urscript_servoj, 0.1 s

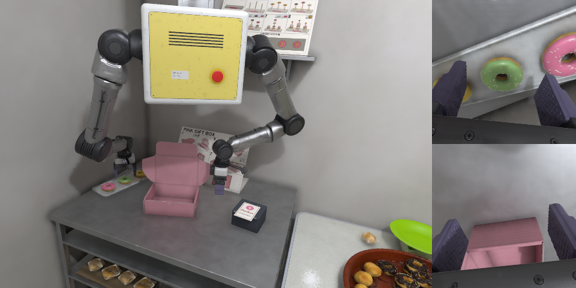R joints 28 40 -108 119 17 -75 23, 134 -146 139, 0 0 -100, -97 23 0, 94. L joints 4 20 -18 78 18 -72 24, 418 296 76, 10 2 -99, -19 98 0, 80. Torso joints 694. Base. Camera -911 87 722, 92 -18 -34, -17 -98 5
servoj([0.4885, 0.6906, -1.8785, 2.0787, 0.2884, -1.3033, 0.3997]) # right
rq_move(0) # right
servoj([0.0726, 0.3412, -0.3140, 1.3668, 0.3080, -1.2512, 0.4253]) # left
rq_move(38) # left
set_torso([0.694])
set_base([0.000, 0.000, 0.0000])

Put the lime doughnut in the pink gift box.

servoj([0.1000, 0.2923, -0.2643, 1.3023, 0.2567, -1.2493, 0.5558]) # left
